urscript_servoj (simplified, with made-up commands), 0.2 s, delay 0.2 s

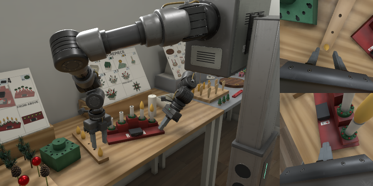R joints 53 12 -125 103 3 -48 74, 326 54 812, 29 55 -78, 88 -48 0, 0. L joints 76 57 -121 106 -50 -18 -47, 390 409 864, 0 0 -100, -3 -100 0, 44. Torso joints 881. Base. Camera -339 942 1432, 63 -69 -36, -74 -67 -2
right: servoj([0.9222, 0.2110, -2.1896, 1.7915, 0.0456, -0.8373, 1.2911])
right: rq_move(255)
left: servoj([1.3315, 0.9916, -2.1062, 1.8418, -0.8795, -0.3095, -0.8217])
left: rq_move(153)
set_torso([0.881])
set_base([0.000, 0.000, 0.0000])

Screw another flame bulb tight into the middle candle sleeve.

right: servoj([0.9196, 0.2080, -2.1888, 1.7804, 0.0351, -0.8318, 1.2974])
left: servoj([1.2726, 0.9629, -2.1073, 1.7769, -0.8236, -0.3128, -0.8601])
set_base([0.000, 0.000, 0.0001])
